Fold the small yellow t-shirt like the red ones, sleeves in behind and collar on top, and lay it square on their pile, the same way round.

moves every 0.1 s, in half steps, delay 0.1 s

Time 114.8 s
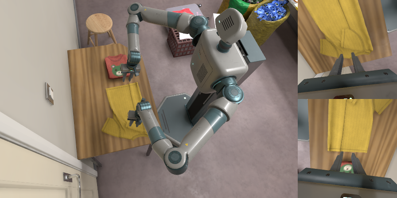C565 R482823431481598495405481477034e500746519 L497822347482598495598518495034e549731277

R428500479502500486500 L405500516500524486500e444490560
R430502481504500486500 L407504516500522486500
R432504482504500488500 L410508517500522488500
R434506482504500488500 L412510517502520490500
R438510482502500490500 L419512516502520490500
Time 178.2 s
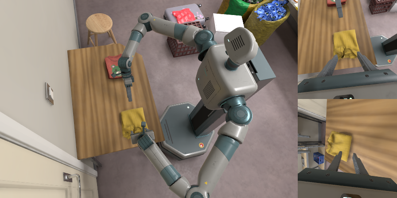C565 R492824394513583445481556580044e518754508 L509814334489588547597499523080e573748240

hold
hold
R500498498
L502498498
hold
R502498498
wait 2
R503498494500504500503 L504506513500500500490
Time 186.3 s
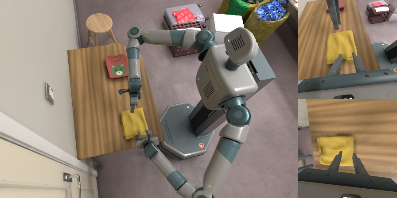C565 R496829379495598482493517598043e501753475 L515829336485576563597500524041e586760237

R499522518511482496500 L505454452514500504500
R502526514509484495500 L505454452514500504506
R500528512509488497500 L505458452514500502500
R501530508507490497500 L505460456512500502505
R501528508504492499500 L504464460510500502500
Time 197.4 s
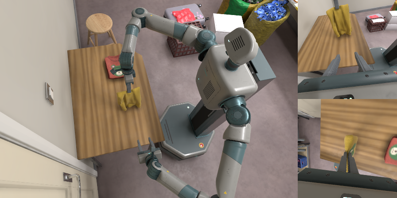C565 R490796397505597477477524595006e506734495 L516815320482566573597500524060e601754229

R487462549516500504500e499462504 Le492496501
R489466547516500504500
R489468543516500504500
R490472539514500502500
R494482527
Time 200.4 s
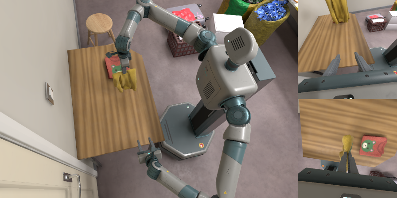C565 R482782425500600498477502597006e511722505 L516815320482566573597500524060e601753229

R476482593512498504500e527486534
R473488597514500504500e529488537
R474492603514500504500e531490537
R474494605514500504500
R471496609514500504500
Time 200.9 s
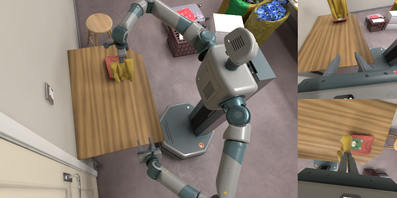C565 R476779444498600507476493597006e517720513 L516815320482566573597500524060e601753229

R471496613514500502500
R470496615514500502500
R470496617516500504500
R470496615516500504500
R470496615516500504500
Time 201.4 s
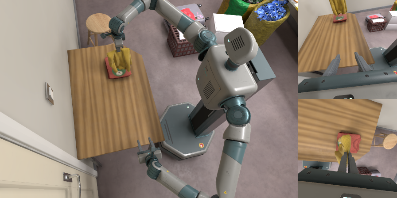C565 R469779466496599516477484596006e525720521 L516815320482566573597500524060e601753229

R471496611516500504500e527498524
R473498609516500504500e525496522 L502498500
R474498605516500504500
R476498602514500504500
R477500598514500504500
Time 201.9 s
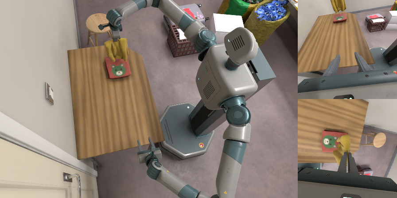C565 R463779488494597525477474594006e531720527 L516815320482566573597500524060e601753229

R478504592516500504500
R481510586516500504500
R482514580516500504490
R485516575514500504500
R486516569514500504500
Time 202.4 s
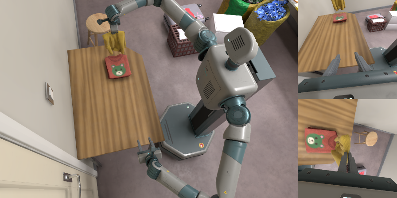C565 R458781506492594534478465591005e535721530 L516815320482566573597500524060e601753229

R486516563512500504500
R488516555512500504500
R489514549510500503500
R492510541508500503500
R496506528506500501500
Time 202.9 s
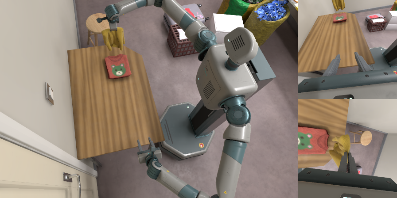C565 R455785517490591541479458588005e537723532 L516815320482566573597500524060e601753229

hold
hold
hold
hold
hold
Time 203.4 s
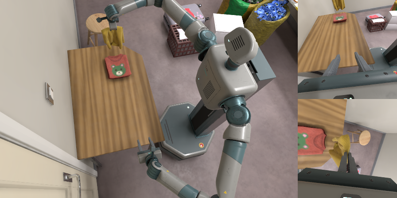C565 R455785520490590542479456587005e537724532 L516815320482566573597500524060e601753229

hold
R505496497
hold
hold
hold
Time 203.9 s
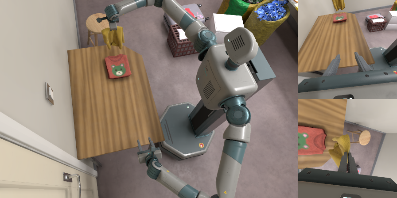C565 R455785520490590542479456587005e537724532 L516815320482566573597500524060e601753229

hold
hold
hold
hold
hold
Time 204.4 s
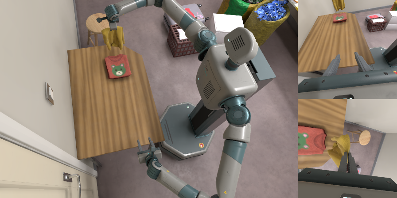C565 R455785520490590542479456587005e537724532 L516815320482566573597500524060e601753229

hold
hold
hold
hold
hold
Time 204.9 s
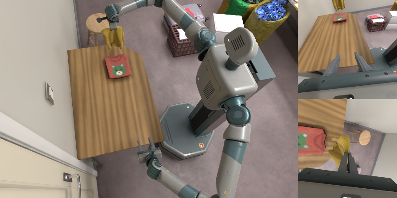C565 R455785520490590542479456587005e537724532 L516815320482566573597500524060e601753229

hold
hold
hold
hold
hold
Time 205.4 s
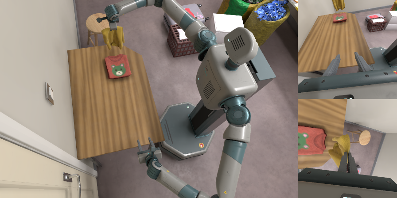C565 R455785520490590542479456587005e537724532 L516815320482566573597500524060e601753229

R503510496502500500500
R503522494
R503532490504500503500
R504536488504500503500e493506493
R506536485506500503500e489506490
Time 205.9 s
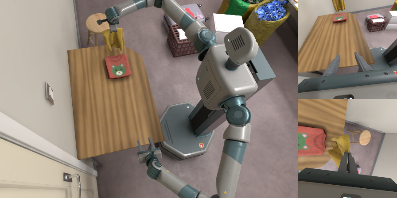C565 R455789519490589543479455587005e537725532 L516815320482566573597500524060e601753229

R507534483
R507532479506500501500
R508526477
R508520471506500501500
R511514465506500503500
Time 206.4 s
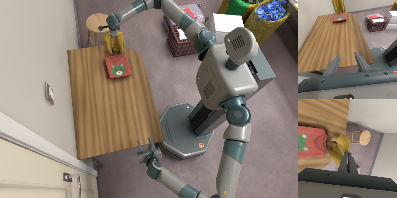C565 R456796515489588546480452585005e535726530 L516815320482566573597500524060e601753229

R513512457506500503500
R513510451508500501500
R514508446508500501500
R515508442508500501500
R517510442508500501500
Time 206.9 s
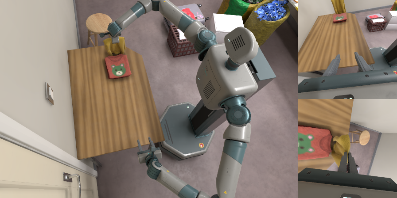C565 R458799506488586550480448583005e531727527 L516815320482566573597500524060e601753229

R517512442510500502500
R517516442510500502500e461504464
R517518444512500504500e461508462
R515522444514500504500
R515526444516500504500
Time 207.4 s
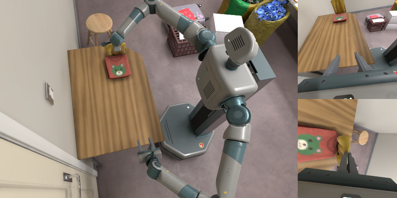C565 R461802495486582556481442579005e525729522 L516814320482566573597500524060e601753229

R514530446516500504500
R514532448516500504500
R513534451516500504500e454516442
R513536457518500503500e452504440
R510540461517500505500e450498432
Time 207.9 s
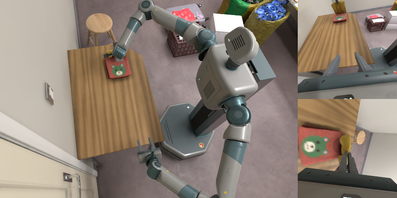C565 R464809484484575564483434573005e517733512 L516815320482566573597500524060e601753229

R509542465517500505500e452502430
R509542469517500505500e456508431
R510544471516500504500e458512429
R508542473516500502500e462510431
R508538475514500504500e467514436
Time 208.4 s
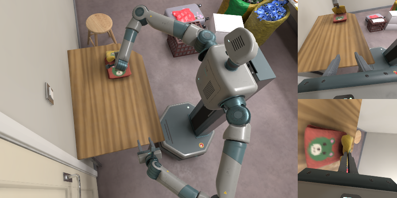C565 R465817478482566573485425564005e508734499 L516815320482566573597500524060e601753229

R508536477514500504500
R507534479514500504500
R507532483512500502500
R506528485512500504500
R506526487512500504500
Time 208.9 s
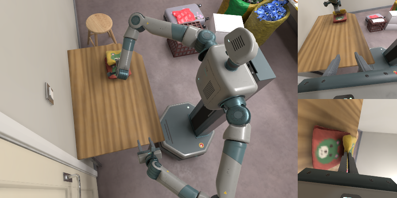C565 R466825473481559579486419557005e503738488 L516815320482566573597500524060e601753229

R504524488510500503500
R503516490
R503508496
hold
hold
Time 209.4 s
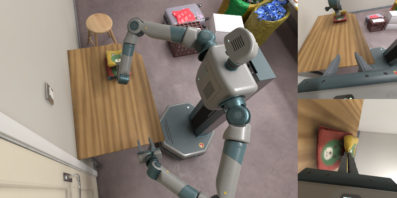C565 R467829471480554582488416553005e501743482 L516815320482566573597500524060e601753229

hold
hold
R502500502
hold
R501500504502500500500
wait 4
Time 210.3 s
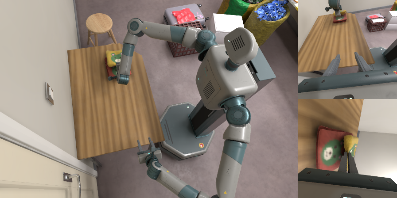C565 R466829472480554582488416552005e501743482 L516815320482566573597500524060e601753229

hold
R503500494
R504504488
R505506483
R507508479
R508510475
R508510473
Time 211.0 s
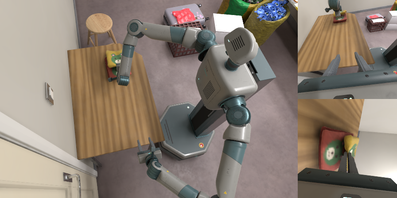C565 R467830469480554582488416552005e501744480 L516815320482566573597500524060e601753229

R508510471
R509510469
R509510467498500500500e491506466
R509510465e490502462
R509508467e488494460
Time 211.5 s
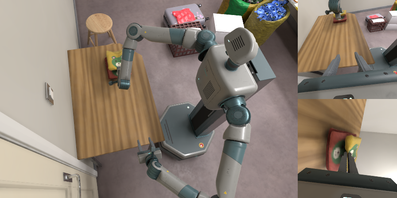C565 R468832463480554582487416552005e500747475 L516815320482566573597500524060e601753229

R511506467e488496458
R508504471e490500460
R508504473
R508502475
R508502477
